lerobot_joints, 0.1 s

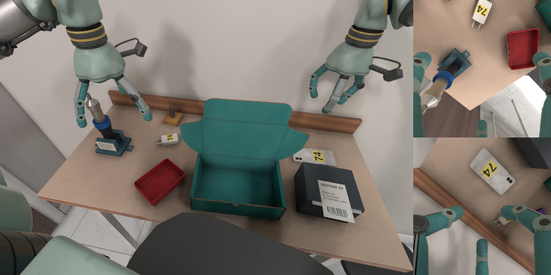R joints 106 13 -98 52 -114 118 64, 629 -112 994, 0 0 -100, -42 91 0, 60, tips 0 -38 147, 33 19 147, -33 19 147. L joints 105 69 -77 118 -130 145 -96, 374 368 1017, 0 0 -100, 0 -100 0, 142, tips 0 82 147, 71 -41 147, -71 -41 147. Torso joints 274. Base. Camera 102 36 1310, 64 25 -73, 36 -93 0
{"right_j1.pos": 106.2, "right_j2.pos": 12.8, "right_j3.pos": -98.2, "right_j4.pos": 51.9, "right_j5.pos": -114.4, "right_j6.pos": 117.9, "right_j7.pos": 64.0, "right_grip.pos": 42, "right_thumb_x.pos": 0.0, "right_thumb_y.pos": -37.8, "right_thumb_z.pos": 146.6, "right_index_x.pos": 32.8, "right_index_y.pos": 18.8, "right_index_z.pos": 146.6, "right_middle_x.pos": -32.8, "right_middle_y.pos": 18.8, "right_middle_z.pos": 146.6, "left_j1.pos": 105.2, "left_j2.pos": 69.3, "left_j3.pos": -76.6, "left_j4.pos": 117.6, "left_j5.pos": -129.6, "left_j6.pos": 145.3, "left_j7.pos": -95.6, "left_grip.pos": 100, "left_thumb_x.pos": 0.0, "left_thumb_y.pos": 82.0, "left_thumb_z.pos": 146.6, "left_index_x.pos": 71.1, "left_index_y.pos": -41.1, "left_index_z.pos": 146.5, "left_middle_x.pos": -71.1, "left_middle_y.pos": -41.0, "left_middle_z.pos": 146.5, "t1.pos": 274.0, "forward.pos": 0.0, "left.pos": 0.0, "turn_left.pos": 0.0}

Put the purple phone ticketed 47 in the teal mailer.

{"right_j1.pos": 106.3, "right_j2.pos": 13.2, "right_j3.pos": -98.1, "right_j4.pos": 52.4, "right_j5.pos": -114.4, "right_j6.pos": 117.9, "right_j7.pos": 64.2, "right_grip.pos": 42, "right_thumb_x.pos": 0.0, "right_thumb_y.pos": -37.5, "right_thumb_z.pos": 146.8, "right_index_x.pos": 32.8, "right_index_y.pos": 18.7, "right_index_z.pos": 147.2, "right_middle_x.pos": -32.8, "right_middle_y.pos": 18.7, "right_middle_z.pos": 147.2, "left_j1.pos": 105.4, "left_j2.pos": 69.1, "left_j3.pos": -76.5, "left_j4.pos": 117.9, "left_j5.pos": -129.6, "left_j6.pos": 145.6, "left_j7.pos": -95.2, "left_grip.pos": 100, "left_thumb_x.pos": 0.0, "left_thumb_y.pos": 82.0, "left_thumb_z.pos": 146.6, "left_index_x.pos": 71.1, "left_index_y.pos": -41.1, "left_index_z.pos": 146.5, "left_middle_x.pos": -71.1, "left_middle_y.pos": -41.0, "left_middle_z.pos": 146.5, "t1.pos": 274.0, "forward.pos": 7.5, "left.pos": 20.7, "turn_left.pos": -0.7}
